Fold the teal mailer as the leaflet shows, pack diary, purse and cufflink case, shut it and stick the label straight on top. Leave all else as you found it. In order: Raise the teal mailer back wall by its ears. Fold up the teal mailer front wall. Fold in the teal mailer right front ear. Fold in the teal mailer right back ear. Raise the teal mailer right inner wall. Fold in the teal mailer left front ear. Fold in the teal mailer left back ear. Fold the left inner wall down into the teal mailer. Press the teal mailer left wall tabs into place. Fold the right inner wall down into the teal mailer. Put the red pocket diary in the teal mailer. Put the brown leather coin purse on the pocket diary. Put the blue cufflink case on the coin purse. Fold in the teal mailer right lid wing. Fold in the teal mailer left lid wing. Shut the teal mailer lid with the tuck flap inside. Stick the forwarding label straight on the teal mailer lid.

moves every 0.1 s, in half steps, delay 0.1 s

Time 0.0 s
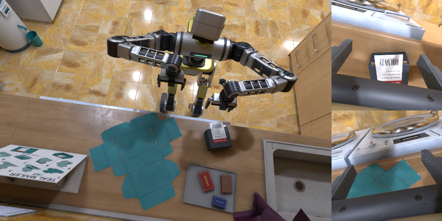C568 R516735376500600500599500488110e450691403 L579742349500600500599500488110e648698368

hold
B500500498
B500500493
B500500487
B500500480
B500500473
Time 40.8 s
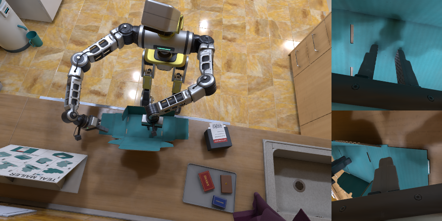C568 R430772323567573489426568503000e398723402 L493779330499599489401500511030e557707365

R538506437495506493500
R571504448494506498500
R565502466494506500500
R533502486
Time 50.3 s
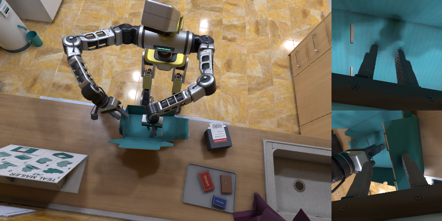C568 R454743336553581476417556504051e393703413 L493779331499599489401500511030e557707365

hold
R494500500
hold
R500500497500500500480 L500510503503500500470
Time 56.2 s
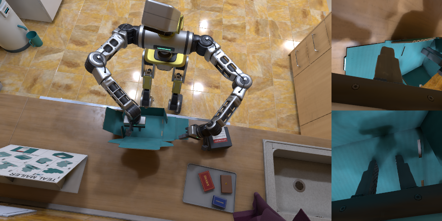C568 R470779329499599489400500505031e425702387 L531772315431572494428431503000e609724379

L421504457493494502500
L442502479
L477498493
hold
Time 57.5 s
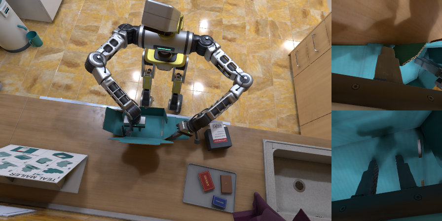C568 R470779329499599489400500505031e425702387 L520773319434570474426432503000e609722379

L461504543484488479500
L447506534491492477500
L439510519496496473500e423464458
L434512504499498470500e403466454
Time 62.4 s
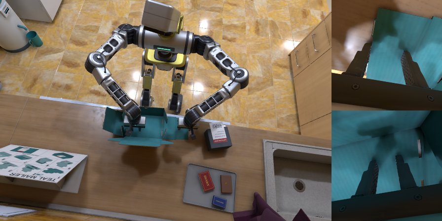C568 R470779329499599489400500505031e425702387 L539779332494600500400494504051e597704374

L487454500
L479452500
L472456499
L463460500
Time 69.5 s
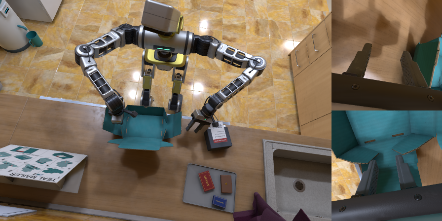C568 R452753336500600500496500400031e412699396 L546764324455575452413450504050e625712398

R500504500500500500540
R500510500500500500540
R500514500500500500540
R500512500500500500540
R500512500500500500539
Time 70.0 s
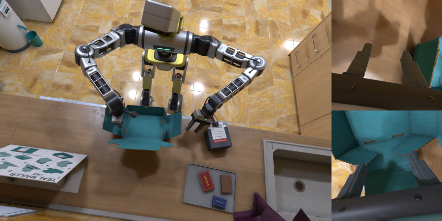C568 R452755336500600500496500400071e412700395 L546764324455575452413450504050e625712398

R500512500
R500518500
R500522500
R500526500
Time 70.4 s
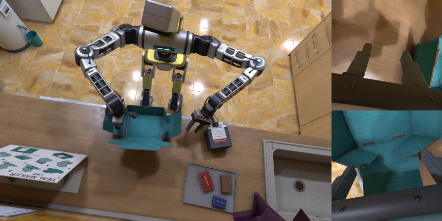C568 R452758336500600500496500400110e411701395 L546764324455575452413450504050e625712398

R500524500e498506499 L494500500500500503500
L470504501501500508500
R499516502 L442506500501500514500e479492472
L428494501500500518500e478490471
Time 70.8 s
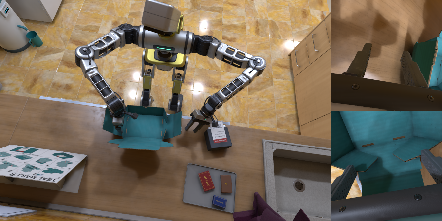C568 R452761336500600500496500400110e411702395 L544764325452574452415448504050e624712397

L428476501500500521500e478492473
R502516501 L431470501502500520500e475490474
L431468501501500517500
L429474500500500513500
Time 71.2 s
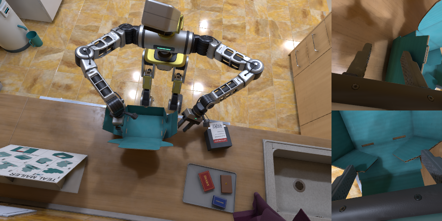C568 R452761336500600500496500400110e411702395 L529760325442567453423436503050e619710390

L433484501499500510500
L457492501500500506500
hold
L498500499
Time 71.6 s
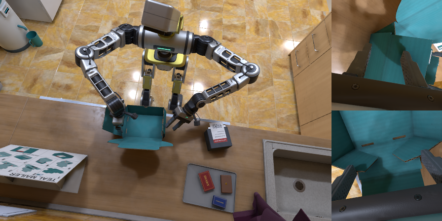C568 R452761336500600500496500400110e411702395 L516756326438562453428431503050e613708384

hold
R502516501501500498460
R507518501501500498460
R512520502500500500460
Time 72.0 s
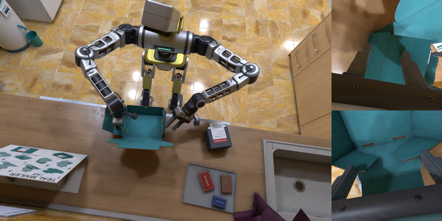C568 R452761336500600500496500400093e411702395 L516756326438562453428431503050e613708384

R512516502500500500470
R512518502
R510514501
R510518501 L497502500
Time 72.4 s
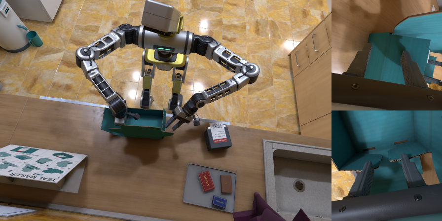C568 R454762336500600499496499400047e412703394 L516756326438562453428431503050e613708384

L483504499
R503518503 L466508500
L460516500e471500475
L463520500e473504477
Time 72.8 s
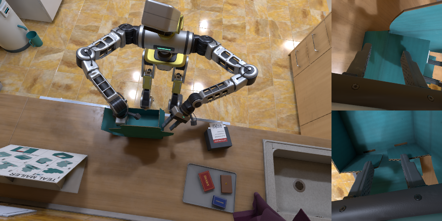C568 R455763336500600499496499400046e412703394 L511757326438562453428430503050e610708382

L472520499e479506482
L480518499e485506487
hold
L494506500
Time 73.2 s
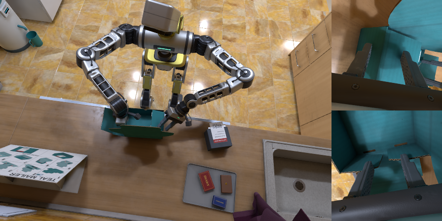C568 R455763336500600499496499400046e412703394 L506761326438562452428430503050e606709378

hold
hold
L494506500499502483500
L492508501500502466500
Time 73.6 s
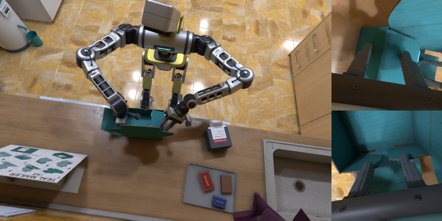C568 R455763336500600499496499400046e412703394 L506761326438563452428431503050e605710378

L490510499500500460500
L493512499500500460500e442456482
L496516499499500457500
L496518499499500457500
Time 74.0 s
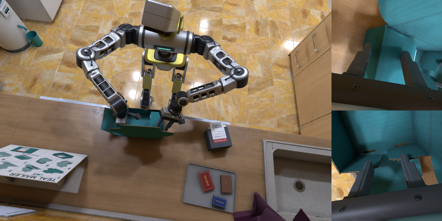C568 R455763336500600499496499400046e412703394 L504762326458577451411454504050e595702374

L498522499501500459500
L503524500500500460500
L506532500501500464500
L511540499504500467500
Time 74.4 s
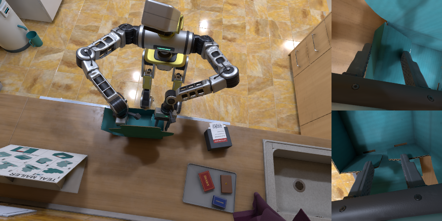C568 R455763336500600499496499400046e412703394 L504766326481585450402481504050e581696371

L517546499508500472500
L518544497508500478500
L515532497505500485500e480504496
hold
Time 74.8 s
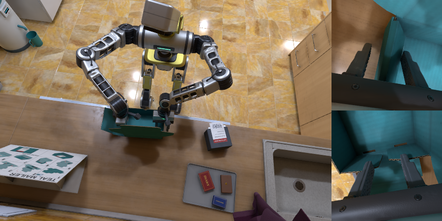C568 R455763336500600499496499400046e412703394 L506774326496589454400498504051e573697369

hold
L506506500503500497500
hold
hold
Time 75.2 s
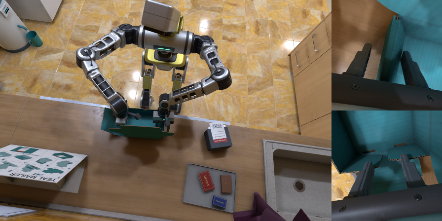C568 R455763336500600498496498400046e412703394 L507775326497589454400499504051e572697369

L504506498501500498460
L504506498501500498460
L506504500501500498460
hold
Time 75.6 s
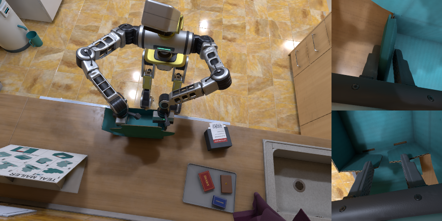C568 R455763336500600499496499400047e412703394 L507775326497589455400499505015e572697369

hold
L498500499
L498500499500500497496
L498498499500500497504
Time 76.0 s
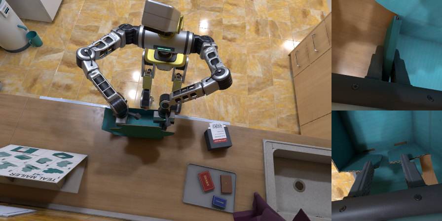C568 R455763336500600499496499400046e412703394 L508775326497589455400499505013e573697369

R500518503
L498510499
L498524499
L497532497
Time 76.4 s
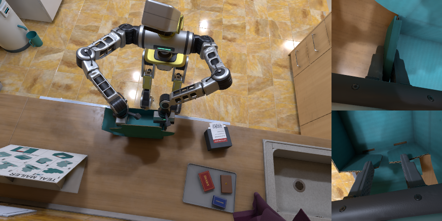C568 R455763336500600498496498400046e412703394 L508775326497589454400500505011e573697369

L498544499501498498500
L498546499
hold
hold
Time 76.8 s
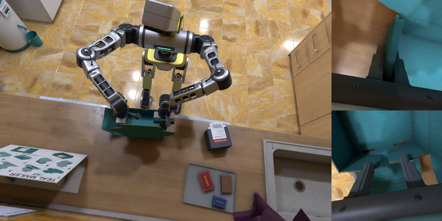C568 R455763336500600498496498400046e412703394 L508776326498590455400500504011e572698368

hold
L495538496497502500510
hold
hold
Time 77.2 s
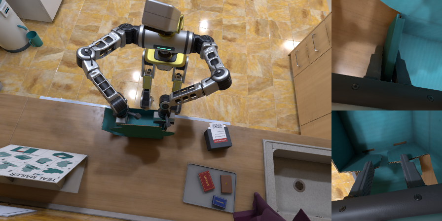C568 R455763336500600498496498400045e412703394 L508777327497590457400499505021e572698368

hold
hold
L501530493490496497491
hold
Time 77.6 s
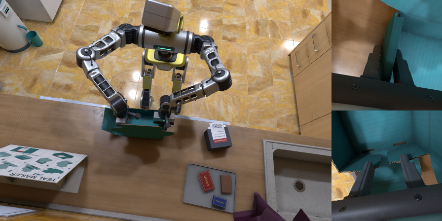C568 R455763336500600498496498400045e412703394 L507777327496591459400498506021e573699368

hold
hold
hold
hold
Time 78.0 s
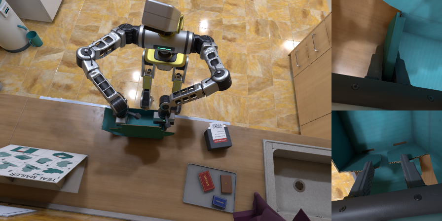C568 R455763336500600498496498400045e412703394 L508777327497591458400499505013e572699368

hold
hold
R500506503506500500505 L498524493491500498495
R500496503 L498520493
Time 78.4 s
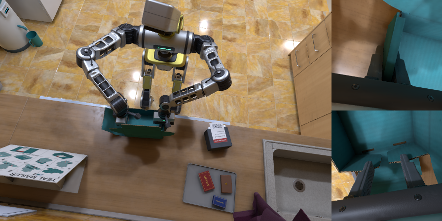C568 R455763336500600498496498400046e412703394 L507777327497591458400499505013e572699368

R500490503 L498514493
R496474499 L500510494
R486442498 L500508494
R472416499500506497500e494462519
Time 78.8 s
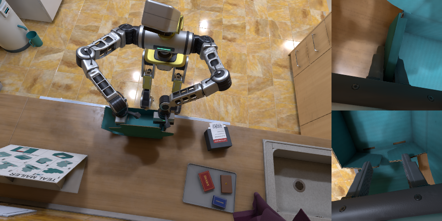C568 R455758336500600500496500400050e413702394 L507777327497591458400499505010e572699368

R466430503496528489500
R463460503494550479500
R461480503492560475500
R456486502492560475500
